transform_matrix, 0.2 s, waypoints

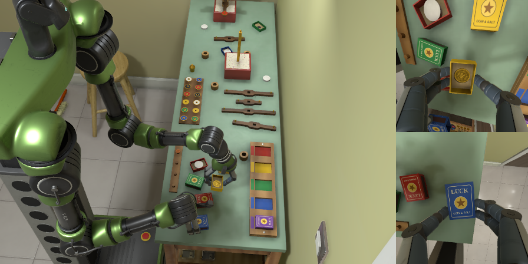R 407 -76 837, 17 3 -99, 17 -98 0, 43, tips 0 -31 146, 12 29 146, -12 30 146. L 484 104 827, -18 -7 -98, 98 -2 -18, 38, tips 0 28 145, 12 -28 146, -12 -27 147. Base. Camera 478 -828 2259, -5 63 -77, 100 7 0
right matrix: 0.970 0.174 0.169 0.407 0.171 -0.985 0.032 -0.076 0.172 -0.002 -0.985 0.837; gripper: 0.043; thumb: 0.000 -0.031 0.146; index: 0.012 0.029 0.146; middle: -0.012 0.030 0.146
left matrix: 0.005 0.984 -0.178 0.484 0.998 -0.017 -0.065 0.104 -0.067 -0.177 -0.982 0.827; gripper: 0.038; thumb: 0.000 0.028 0.145; index: 0.012 -0.028 0.146; middle: -0.012 -0.027 0.147
base: 0.000 0.000 0.000

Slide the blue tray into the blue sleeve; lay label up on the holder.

right matrix: 0.970 0.174 0.169 0.408 0.171 -0.985 0.031 -0.076 0.172 -0.002 -0.985 0.837; gripper: 0.028; thumb: 0.000 -0.022 0.144; index: 0.012 0.022 0.145; middle: -0.012 0.021 0.144
left matrix: 0.020 1.000 0.000 0.483 1.000 -0.020 0.002 0.103 0.002 0.000 -1.000 0.828; gripper: 0.024; thumb: 0.000 0.019 0.143; index: 0.012 -0.020 0.145; middle: -0.012 -0.018 0.145
